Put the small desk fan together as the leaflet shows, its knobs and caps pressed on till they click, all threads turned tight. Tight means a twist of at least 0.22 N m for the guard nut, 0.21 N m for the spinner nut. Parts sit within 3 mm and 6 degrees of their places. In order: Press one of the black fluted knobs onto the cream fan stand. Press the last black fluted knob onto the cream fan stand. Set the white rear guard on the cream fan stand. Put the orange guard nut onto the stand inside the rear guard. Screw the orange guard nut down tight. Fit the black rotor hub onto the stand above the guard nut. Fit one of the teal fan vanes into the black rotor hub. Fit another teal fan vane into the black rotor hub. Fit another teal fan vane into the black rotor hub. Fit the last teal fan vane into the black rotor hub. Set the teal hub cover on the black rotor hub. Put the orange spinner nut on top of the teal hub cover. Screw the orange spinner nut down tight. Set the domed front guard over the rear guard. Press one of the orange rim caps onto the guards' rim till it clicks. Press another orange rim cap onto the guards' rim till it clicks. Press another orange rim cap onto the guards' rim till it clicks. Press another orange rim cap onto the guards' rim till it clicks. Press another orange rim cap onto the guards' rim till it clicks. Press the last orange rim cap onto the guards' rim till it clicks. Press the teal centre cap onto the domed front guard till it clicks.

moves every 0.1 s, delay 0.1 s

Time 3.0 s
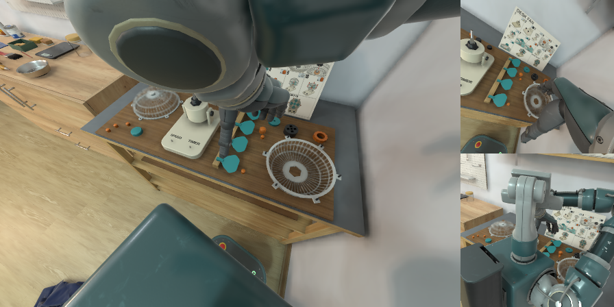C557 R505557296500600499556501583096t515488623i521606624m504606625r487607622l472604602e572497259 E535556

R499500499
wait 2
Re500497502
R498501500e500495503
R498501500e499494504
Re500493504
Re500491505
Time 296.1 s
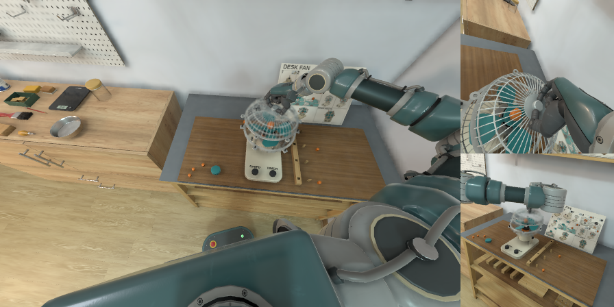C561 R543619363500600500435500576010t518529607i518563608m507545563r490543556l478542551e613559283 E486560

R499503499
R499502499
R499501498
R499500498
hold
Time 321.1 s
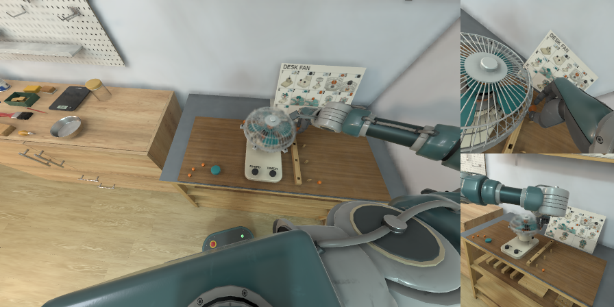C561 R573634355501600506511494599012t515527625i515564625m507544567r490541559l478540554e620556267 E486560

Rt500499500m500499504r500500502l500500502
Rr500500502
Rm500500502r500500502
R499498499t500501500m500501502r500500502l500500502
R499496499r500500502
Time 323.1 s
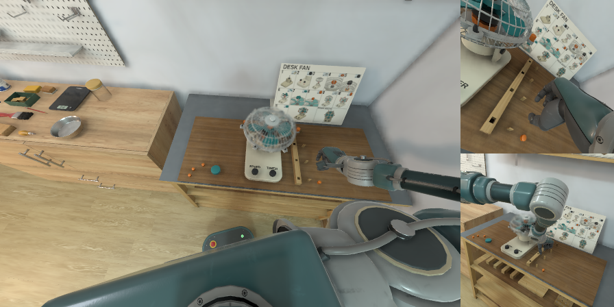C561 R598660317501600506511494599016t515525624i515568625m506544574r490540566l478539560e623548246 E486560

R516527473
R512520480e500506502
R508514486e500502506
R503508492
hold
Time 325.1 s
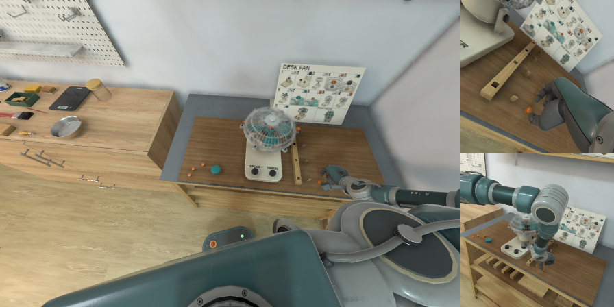C561 R605674311501600506511494599016t515525624i515568625m506544574r490540566l478539560e623553253 E486560

R500514500e498508519
R499509499500500500500e498506513
R499504499
hold
hold
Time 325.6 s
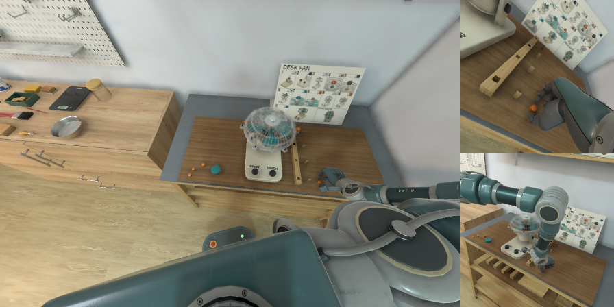C561 R605678311501600506511494599014t515527624i515568625m506544574r490540566l478539560e623555259 E486560

Rt500498501
hold
Rt500498501
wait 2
R497501499t500504500i500496500
R496499497
Rt500505500
Rt501504500i500496500
Rt501504500i500496500
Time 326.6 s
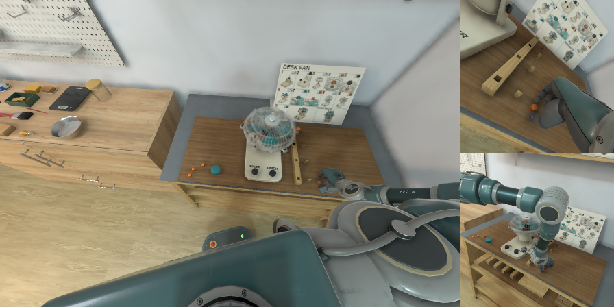C561 R604678310501600506511494599009t514530624i516565625m506544574r490540566l478539560e622555258 E486560

Rt501504500i500496500
Rt500504500i500495500
Rt500504500
Rt500501500i500499500
Rt501506498i501495498m500500499r500500499l501500499
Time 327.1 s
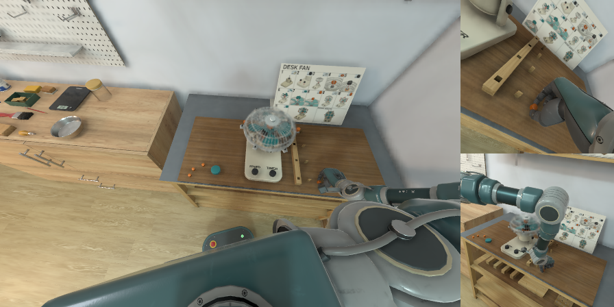C561 R604678310501600506511494599004t515533625i516560626m506544574r490540566l478539560e622555258 E486560

Rt501511496i502490496m500500497r500500497l501500497
R499499500t501513495i502488495
R498497500t501512496m500500497r500500497l501500497
R498493500t501512496m500500497r500500497l501500497e501496497
R494485501500498500500m500500497
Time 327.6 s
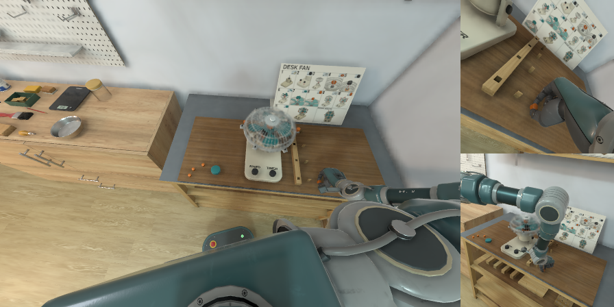C561 R604677310501600506511494599002t515535624i516559625m506544571r490540563l479539556e622554257 E486560

R489476502500496500500m500500497r500500497l500500498
R479468505500493500500m500500497r499500497l500500498e501482481
R470462508500490500500
R465461511500487500500m500500497r500501498l500501498
R463461512500486500500
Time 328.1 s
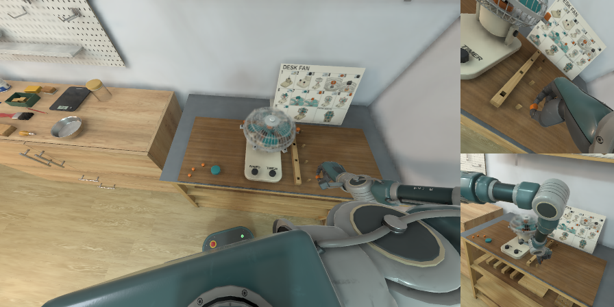C561 R592660314500600506496494600002t515535624i516559625m506544566r490540558l479539553e623546249 E486560

R463461512500486500500m500500497r500501498
R463461512500487500500
R462461512500486501500m500501498r499501499l500501499
R462461512500486501500
R461462513500486500500
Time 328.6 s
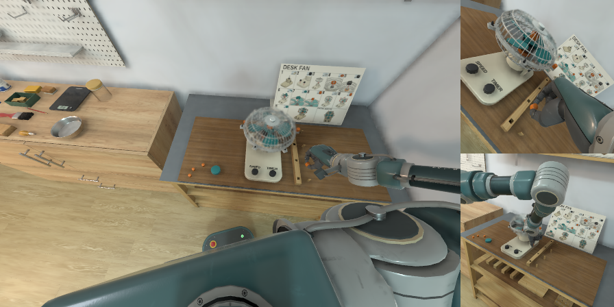C561 R575641319498600506473494596002t515535624i516559625m506545563r490541557l479540551e621534250 E486560

R459465514500485500500r500502499l500501499
R456469515500484500500
R454473515501483500500
R452479515501483501500e487487534
R451484515500483501500e483488540
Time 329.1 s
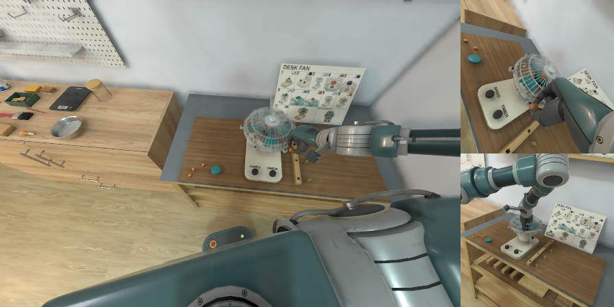C561 R553625325498600505446495584002t515535624i516559625m506545563r490543556l478542550e616525264 E486560

R452492515500483500500
R455498515501483500500
R459504513501485501500
R463506510500487501500
R474509507500491501500
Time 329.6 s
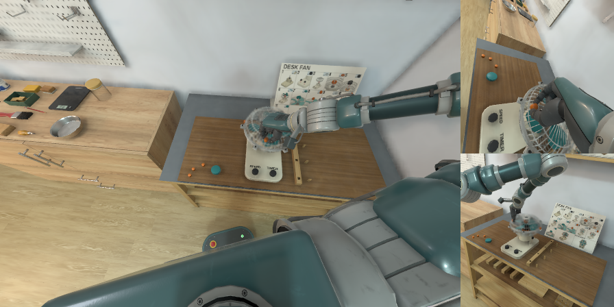C561 R530623332496600503424495565002t515535624i516559625m506545563r490543556l478542550e604523287 E486560

R486510504501495501500
R496509501
R500506499
R500504499
R499504499
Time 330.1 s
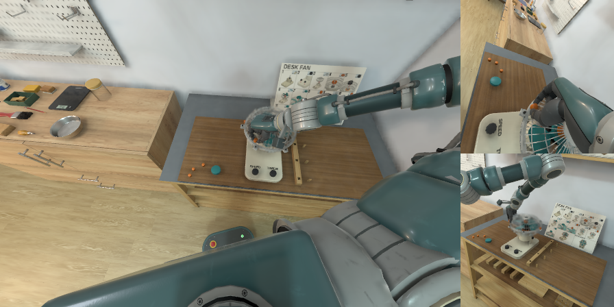C561 R524627334495600503420494560002t515535624i516559625m506545563r490543556l478542550e603528292 E486560

R498503499
hold
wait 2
R499500499
hold
hold
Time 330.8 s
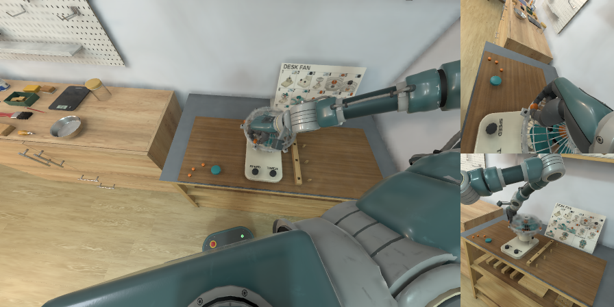C561 R524629334495600503420494560002t515535624i516559625m506545563r490543556l478542550e604529292 E486560

hold
hold
R499500498
R499500497
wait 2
R499500498
R501502495
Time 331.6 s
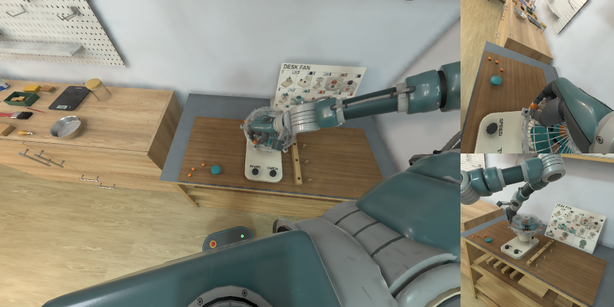C561 R524629333495600503420494560002t515535624i516559625m506545563r490543556l478542550e604530292 E486560

R502505492
R502508493
R501509496
R500509499
R498507499
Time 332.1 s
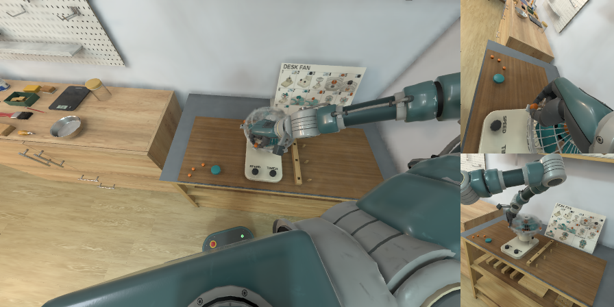C561 R526633331495600503420494560002t515535624i516559625m506545563r490543556l478542550e606534291 E486560

R498504498
hold
hold
R499500499
hold
hold
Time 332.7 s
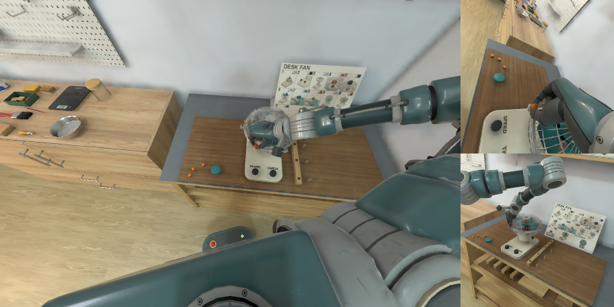C561 R526634331495600504420494560002t515535624i516559625m506545563r490543556l478542550e607536291 E486560

hold
R499501498t501506498i501494498
Rt500501500i500499500
Rt500499500i500501500
Rt500498500i500501500
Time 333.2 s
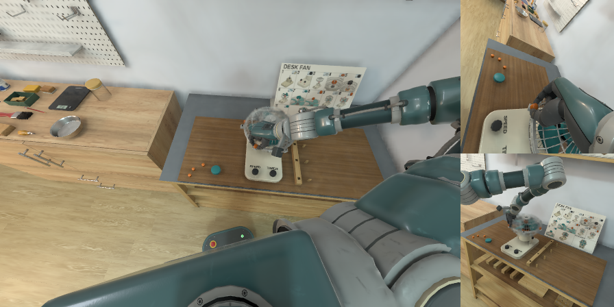C561 R525634331495600504420494560003t515534624i516560625m506545563r490543556l478542550e607536291 E486560

R499497499t500498500i500502500
R499493499500500499500t500498500
R498492499499500498500
R497493499498500497500t500497500m500498503r500498504l501498502
R497494499498500497500i499501500m500499504r500499503l501498505
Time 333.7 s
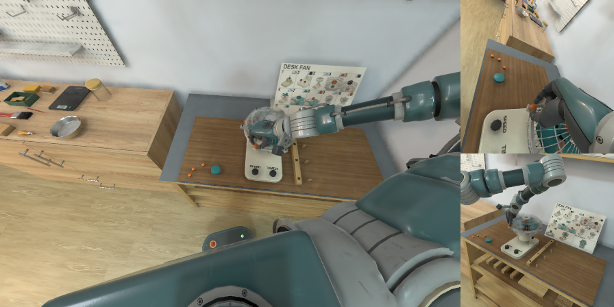C561 R525632331497600502420496560007t515532624i516563625m506545563r490543556l478542550e604531292 E486560

R498495499498500497500i499502500m500499507r500498507
Rt500499500m500500504r500500504l499501504
Rr500500504l500499504
Rm500499504r500500502l500499504
Rr500500502l501499503
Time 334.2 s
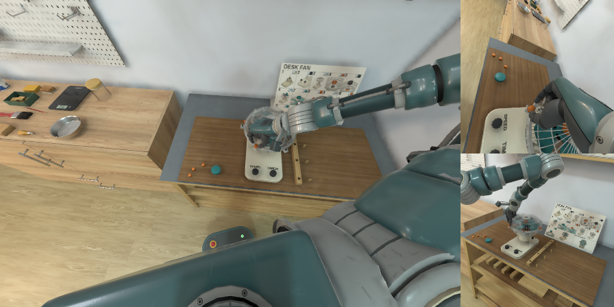C561 R525630331500600500420500560010t515530624i515565625m506544569r490542563l478539557e602527294 E486560

Rt500502500i500498500m500500505r500499503
Rt500504500i500496500
hold
Rt500503500i500496500
Rt500503500i500496500
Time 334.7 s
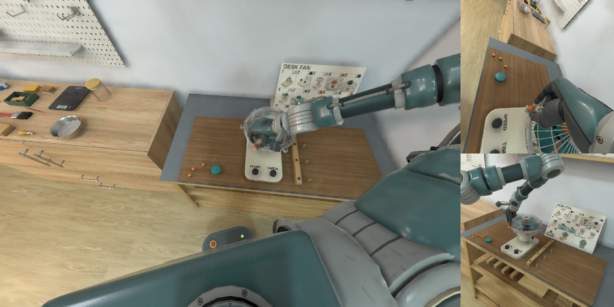C561 R525630331500600500420500560004t515533624i515562625m506543574r490540566l479539559e601527294 E486560

Rt500503500i500496500
Rt500503500i500495500
Rt500503500i500495500
Rt500503500i501495500
Rt500503500i501495500
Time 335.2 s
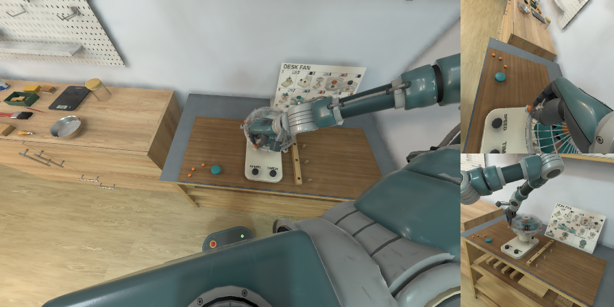C561 R525630331500600500420500560000t515537624i516555626m506543574r490540566l479539559e601527294 E486560

Rt500503501
Rt500503500
Rt500504500
R498503499t501506498i501493498m500500499r500500499
R498506499t501512496i502486495m500500497r500500497l500500498
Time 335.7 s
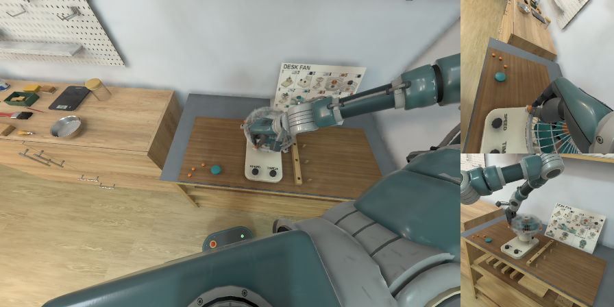C561 R525630331500600500420500560000t515540625i517552626m506543574r490540566l479539559e601528294 E486560

R499508498t501504498i501494498l501500497
R500509498t501511496i502489496m500500497r500500497
Rm500500497r500500497l501501497
Rt502514495i502488495m500500497r500500497
Rt502513496i501489496m500500497
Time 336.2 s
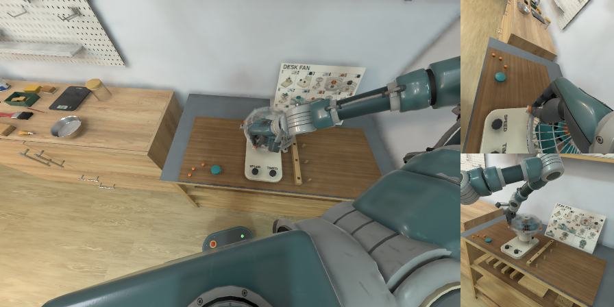C561 R525632332500600501420500560000t514540624i518550625m506544569r490540561l479540555e602529295 E486560

Rt503520492i503480490m500500497r500501498l500501498
R501508499t502514495i502485494r500501498
Rt502508498i502491497m500501499
hold
R501503498t501503499i499497499m500500502r500500502l500500502
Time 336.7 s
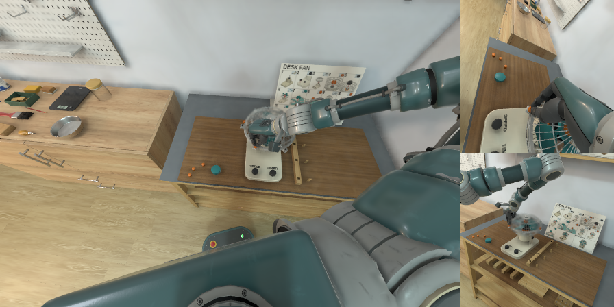C561 R525632332500600501420500560000t514540624i518550625m506544566r490541559l479541553e602529295 E486560

R501499499t501495500i498507500m500499505l501498503
R500498499t501489500i498517501m500499507r500499506l501498504
Ri498514500m500500506
Rt500492500i498510500m500500502r500499504l500500502
Rm500500501l500500502
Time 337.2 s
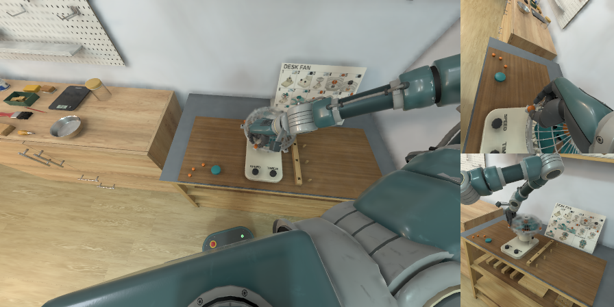C561 R525631331500600500420500560009t515530624i516564626m506543574r491540565l479539558e602528294 E486560

R499501498501500501500
R499503499502500503500
R500504499502500503500l500500501
R500504499502500503500
R499506498502500502500
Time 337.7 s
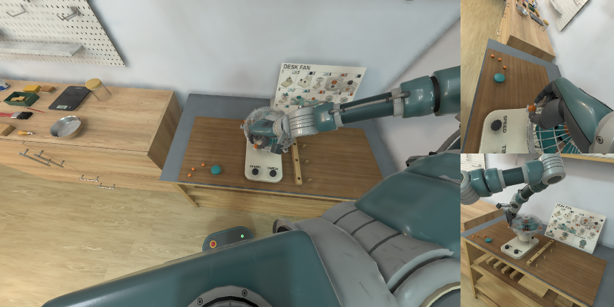C561 R525633331496600503420495560010t515529624i515565625m506543574r491540566l479539560e605533292 E486560

R499507499
R499505499
R499502499
hold
hold
Rt500502500i500497500
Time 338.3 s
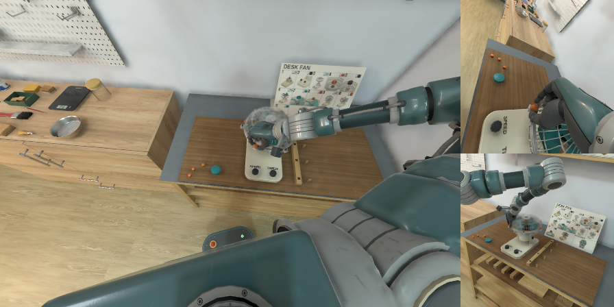C561 R525635331495600504420494560010t515529624i515565625m506543574r491540566l479539560e607537291 E486560

Rt500505500i501495500
Ri501495500
Rt500504500i501494500
Rt500499500i500495500
Rt500501500i500498500
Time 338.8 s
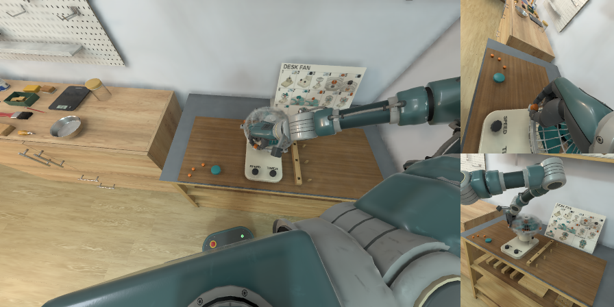C561 R525635332495600504420494560005t515532624i516559626m506543574r491540566l479539560e607537291 E486560

Rt501507498i501493497m500500499r499501499l500500499
Rt501514496i502488495m500500497r500500497l500500497
Rt502517494i503486494l501500497
R499497499i502486495m500500497r500500497
R499495499t502515495i502486495m500500497r500500497l501501497
Rm500500497
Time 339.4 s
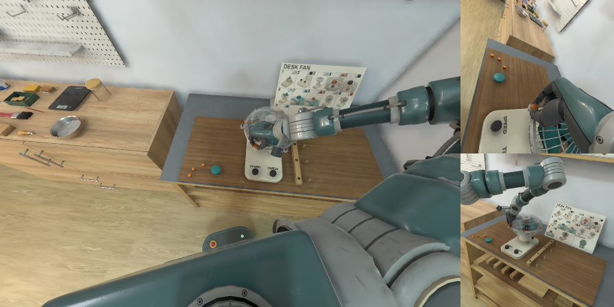C561 R525634331495600503420494560002t515534624i516558625m506544570r490540562l479539555e607536291 E486560

Ri503485494m500500497r500500497
Rm500500497r500500497l500500498
hold
Rm500500497r500501498l500500498
hold
hold
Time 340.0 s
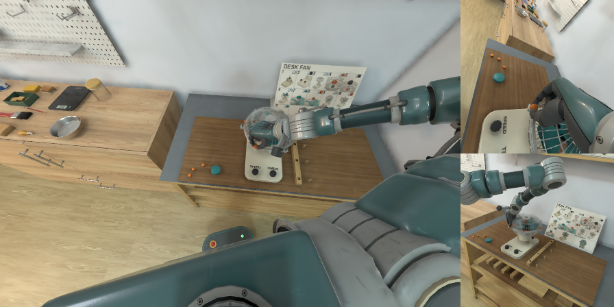C562 R525634331495600504420494560002t515534624i517558625m507544565r491541558l479540552e607536291 E486560

Rt501508498i500493498
R498496498t500501500i500499500m500500501r500499500l500500501
Rt500499500i500501500
Rt500499500i500501500
Rt500499499i500502499
Rt500498500i500503500
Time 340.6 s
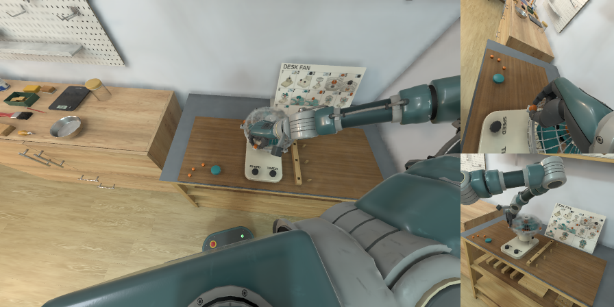C561 R525633332495600504420494560005t515531624i517560626m507544566r491540558l479540553e607536291 E486560

Rt500496500i499505500m500500502r500500503l500500502
Rt500496500i499505500l500499504
Rt500498500m500498504r500499503l500499503
Ri499502500m500498504r499500505l501499503
Rm500499504r499501504
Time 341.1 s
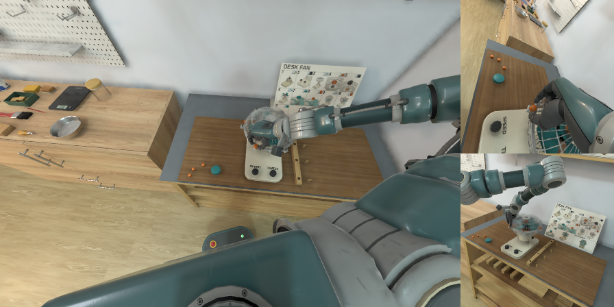C561 R525633332495600504420494560011t515527624i516565625m507542569r491539561l478539556e606536291 E486560

Rr500501503
R499499499m500501502l500500501
R499496499r500500501l500500501
R499493498m500501502
R499490498l500501501
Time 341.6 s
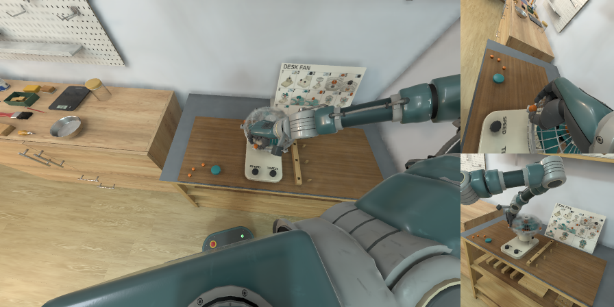C561 R525632332495600504420494560012t515528624i516566625m507542572r490540565l479539559e606534290 E486560

R499485499
R499480499
R499475499
R499473499
R499476499
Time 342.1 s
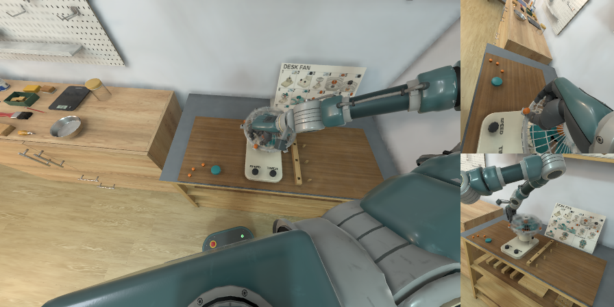C561 R525621331495600504420494560012t515528624i516566625m507543574r490540566l479539559e603521288 E486560

R499482499
R500490499
R500496498
hold
hold
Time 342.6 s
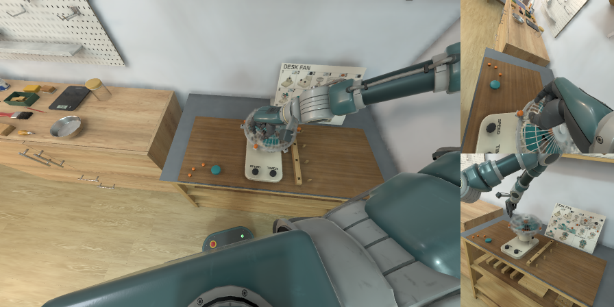C561 R525616332495600503420494560012t515528624i516566625m507543574r490540566l479539559e600514286 E486560

hold
hold
R500499500501501500500
R504498503501503500500
R508496505502504500500
R512495506502506500500
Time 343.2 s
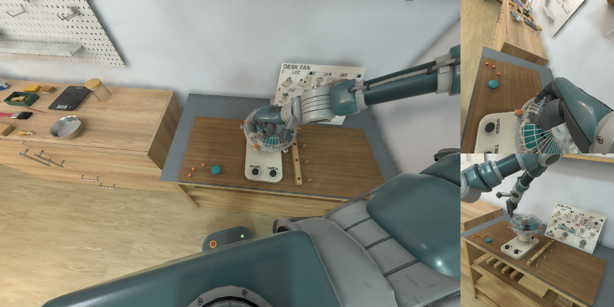C561 R527615333495600505422493563012t515528624i516566625m507543574r490540566l479539559e602515284 E486560

R515495507503508500500
R517494509503509500500
R518494510503510501500
R519495510502512501500e519517481
R520496508502512502500
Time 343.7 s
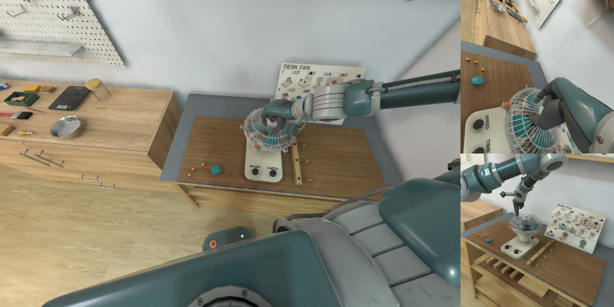C561 R537613339495599510435489575012t515528624i515566625m507543574r490540566l479539559e610521276 E486560

R519497507502512502500e518523480
R516499507501512503500e517528482
R511502506500512504500e515532485
R506504504499511504500e513535488
R500504503498509504500e512538490
